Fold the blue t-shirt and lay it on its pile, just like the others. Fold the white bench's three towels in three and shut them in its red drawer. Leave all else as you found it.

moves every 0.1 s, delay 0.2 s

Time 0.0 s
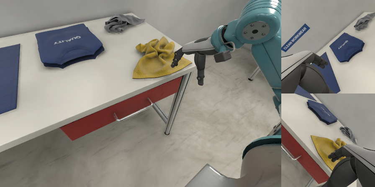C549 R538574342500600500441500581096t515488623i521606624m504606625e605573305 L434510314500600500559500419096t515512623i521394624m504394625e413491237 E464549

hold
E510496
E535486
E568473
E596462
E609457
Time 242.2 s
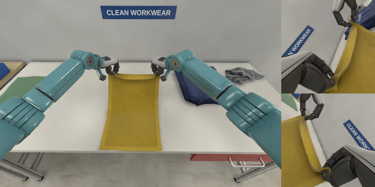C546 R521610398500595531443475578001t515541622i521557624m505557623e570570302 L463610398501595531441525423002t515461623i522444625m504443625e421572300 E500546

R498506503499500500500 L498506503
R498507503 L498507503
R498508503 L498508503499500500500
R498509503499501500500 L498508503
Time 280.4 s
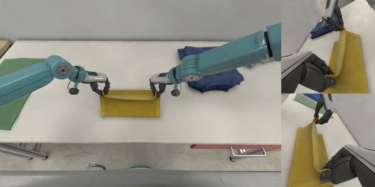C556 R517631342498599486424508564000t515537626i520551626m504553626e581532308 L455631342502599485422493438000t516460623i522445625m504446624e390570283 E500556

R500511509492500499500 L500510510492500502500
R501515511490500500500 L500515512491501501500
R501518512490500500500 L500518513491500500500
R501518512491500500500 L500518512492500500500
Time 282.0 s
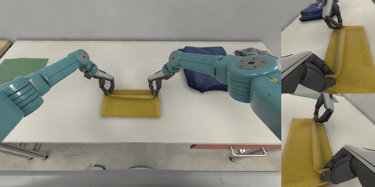C556 R517648353500590456424528559000t515537626i520551626m504552625e566564306 L456648354500590456422472443000t516460624i522445625m504446624e418574299 E500556

R501500500502502499500t501518494i500491496m500495498 L499501500501498501500t500488496i499508497
R501500500502502499500t501508497i501499499m500500499 L500500500502498501500t500491497i499506498m500501500
R500501500502502499500t500504499i501502500m500501500 L500500500502498501500t499499500i499501500m500498501
R500501500502502499500t500499499i500506500m500505500 L500500501502497501500t499503500i499498500m500497501
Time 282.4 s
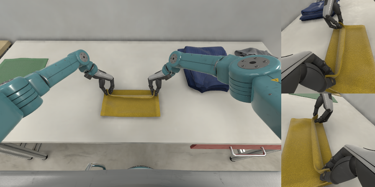C556 R517648353499591458425528560000t515537626i521551626m504553626e568563306 L455648354500590457424472441000t516460624i522445625m504446624e417574298 E500556

R501501501502503499500t499502498i500503499m500501499 L500501501502497501500t499505501i499496500m500495501
R500500501502504498500t499497499i500507499m500505499 L500501501503497501500t499506500i500496500
R499500501503504498500t500499499i500504499m500501499 L500501501503496502500i500496500
R499500502504504498500t500495500i500505500m500504500 L500500501503496502500t500503500i500497500m500497500
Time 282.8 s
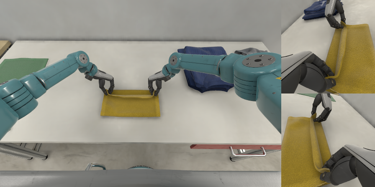C556 R518648353499592460428527563004t515537625i521556626m504557626e569562307 L455648354500591460426473438005t515463624i521443625m504443625e415575297 E500556

R500501502504504498500m500503500 L501500502504495502500t500502500
R500500503504505498500t500496500m500504500 L501500502505495502500t500502500i500498500m500497500
R500500503505506498500t500497500i500502500m500503500 L500501502505494501500t500503500i500498500m500497500
R499500503505507498500 L500500503505494501500
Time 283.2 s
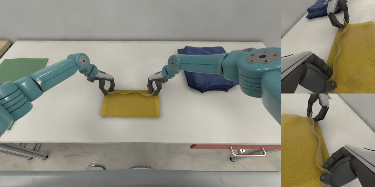C556 R517648354500594465433526570013t515533624i521561625m504561625e571558307 L455648355499594465432474431014t515467624i521439625m504439625e410575294 E500556

R499500503505507499500t500497500i500503500m500502500 L500500504505493502500t500502500i500498500m500498500
R499500505506507499500 L502500505506493502500
R499500506506508498500t500497500i500502500m500503500e495489503 L502500506506492501500t500502500i500497500m500498500
R498500507506508498500e492490503 L502500507506492501500i500498500
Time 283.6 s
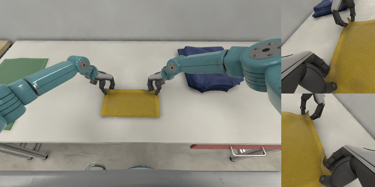C556 R517648356499596472440522577017t515531624i521563625m504563625e571554308 L456648356500596471438478425018t515470624i521437625m504436625e408575293 E500556

R498500508506508498500t500498500i500502500m500502500e489490503 L502500507506492502500t500503500i500497500m500498500
R499500508506509498500e489492503 L501500508507492502500
R499500509507509498500t501498500i500503500m500502500e494497501 L501500509507491502500t501503500i500498500m500498500
R499500510507508498500e499506500 L501500511507492502500
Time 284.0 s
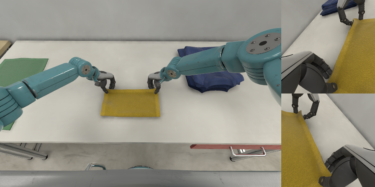C556 R517649359499598480450517585023t515528624i521565625m504566625e568550310 L456649360501598480448483416023t515472624i521434625m504434625e406576292 E500556

R499499513508507499500t500497500i500502500m500502500e505511497 L501500512508493501500t500502500i500498500m500498500
R500499515509507500500e507516496 L500500513508494500500t500501500
R500499515509507500500i500502500m500502500e507517495 L500499513508494500500t500502500i500498500m500498500
R500500512508506499500e505516496 L500499513508494500500
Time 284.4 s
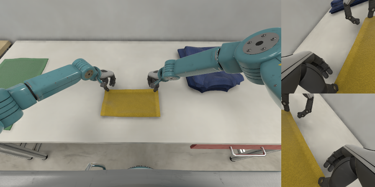C556 R516649365500600492461507592028t515525624i521568625m504568625e568553309 L457649365500600492460493409028t515475624i521432625m504432625e406577291 E500556

R502499510507506499500t500498500i500502500m500502500e505514496 L500498511508494500500t500502500i500498500m500498500e502503500
R503496508506504500500 L499496509507495500500
R503493507506503500500t500497500i500502500m500502500 L497493507506497500500t500502500i500498500m500498500
R504490505505502500500 L496491504504499500500
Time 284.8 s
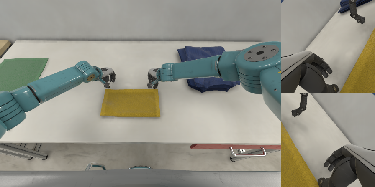C556 R516648369500600502469498595031t515524624i521570625m504570625e570557308 L457648370501600502467502406031t515476624i521430625m504430625e407579290 E500556

R505487504504501500500m500502500 L495488504504499500500t500502500i500498500m501498500
R506486503504501500500 L494486504504498500500i500499500
R505486502504501501500t500499500i500501500 L494486502503499500500t500502500i500499500m500498500
R505486502503501500500m500501500 L494486502503499500500m500499500
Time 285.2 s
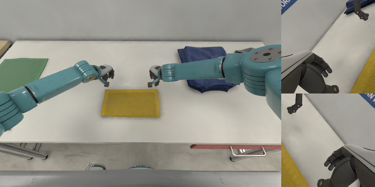C556 R518643372500599510472490596035t515522624i521572625m504572625e574557307 L455644373501599510470510405036t515478624i521428625m504428625e405578289 E500556

R505487502502501500500t500499500i500501500 L495486502503499500500i500499500m500499500
R505488502502501500500 L495488501502499500500
R505489501502501500500t500499500i500501500m500501500 L496489501502499500500t500501500i500499500m500499500
R505489500502501500500 L495489501502499500500
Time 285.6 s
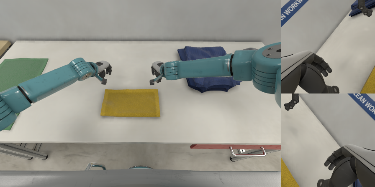C556 R520638373500599514474486596037t515521624i521573625m504573625e577555307 L453638374500599514472514405038t515480624i521427625m504427625e402577288 E500556

R504491500e505492500 L496491500
R502494500501500500500e502494501 L497495500501500500500
hold
L500500500
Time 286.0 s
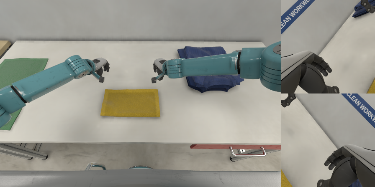C556 R522634374500599517475484595038t515520624i521574625m504574625e580553307 L451634374500599517473516405039t515480624i521426625m504426625e400576287 E500556

hold
hold
hold
R503497497500499500500 L499497499
R507493494500497501500 L498492498500501499500
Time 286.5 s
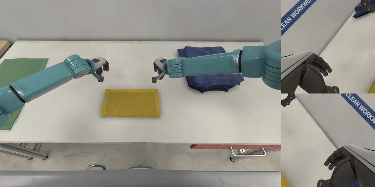C556 R523633374500598517475483595039t515520624i521574625m504574625e581552307 L451633374500598517473517405040t515480624i521426625m504426625e399576287 E500556

R510488491501496501500 L497488497501502499500
R512485489501494501500t501499500 L497485496
R516482487501493501500 L496482495501502499500
R519479484500492501500 L494478495501503499500
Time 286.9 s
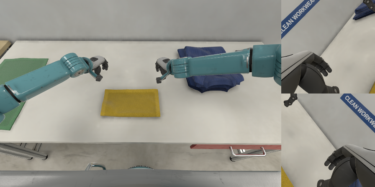C556 R526628370498598518470482594039t515520624i521574625m504574625e588548305 L450629373501598518471518406040t515480624i521426625m504426625e396574286 E500556

R522474481501490502500 L493474494501504499500
R525471478501489502500i500501500m500501500e537474479 L493471493501504498500i500499500e483483495
R527469476501488502500e536470475 L492469492502504498500e482481494
R527468476501488502500 L492468492502504498500
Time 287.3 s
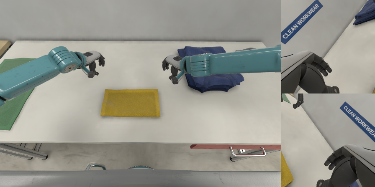C556 R535618362493598520457479588040t515519624i521574625m504574625e603540297 L447618371504598520467520408040t515480624i521426625m504426625e390569284 E500556

R527469476501488502500 L492468492501504498500
R527471477500488502500e528477468 L492470493501504498500t500501500m500499500
R524473479500489501500e523479469 L493473494501504499500e492490495
R521476482501491501500e516478474 L494477494501503499500e490489494
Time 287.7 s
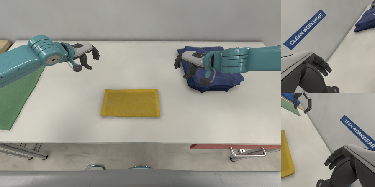C556 R545606353488597520445477580040t515519624i522575625m504575625e614531288 L444606368508597522463523410040t515480624i521425625m504426625e384563281 E500556

R517481486500492501500e508475481 L495481495501502499500
R513484489500494501500e504479486 L495483496501502499500
R511487492500496500500e505488487 L497487497500502499500
R509491493500496500500e506496488 L498491498
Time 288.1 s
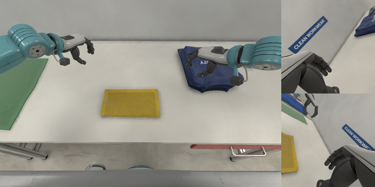C556 R554596346483597519435474571040t515519624i522575625m504575625e622520275 L442596365510597523459525412041t515481624i521425625m504425626e379557278 E500556

R505495496 L499495499
hold
hold
hold
